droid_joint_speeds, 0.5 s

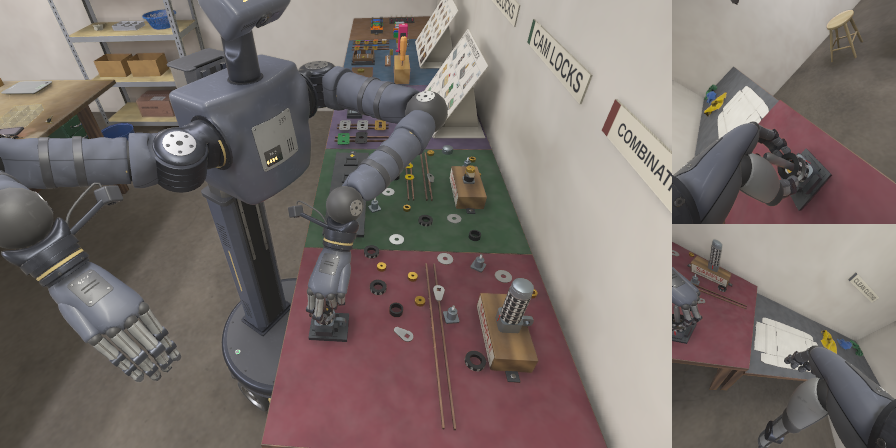R joints 64 124 -52 118 114 -60 -6, 330 -500 273, 0 0 -100, 100 9 0, 96, tips 15 -12 123, 21 106 124, 4 106 125, -13 107 122, -28 104 102. L joints 92 0 -103 96 72 -44 32, 405 -199 79, 0 0 -100, -29 96 0, 31, tips 16 -25 124, 23 -72 125, 7 -71 125, -11 -43 56, -22 -41 51. Torso joints 686. Camera 759 -568 753, -48 58 -66, 79 60 -5

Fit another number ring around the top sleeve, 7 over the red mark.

[0.00, 0.00, -0.01, 0.00, 0.00, 0.00, 0.00, 0.00, 0.000, 0.000, 0.000, 0.000, 0.000, 0.000, 0.000, 0.000, 0.000, 0.000, 0.000, 0.000, 0.000, 0.000, 0.000, -0.03, -0.01, -0.05, -0.02, -0.05, 0.04, 0.02, 0.82, 0.000, 0.000, 0.000, 0.000, 0.000, 0.000, 0.000, 0.000, 0.000, 0.000, 0.000, 0.000, 0.000, 0.000, 0.000, 0.002]
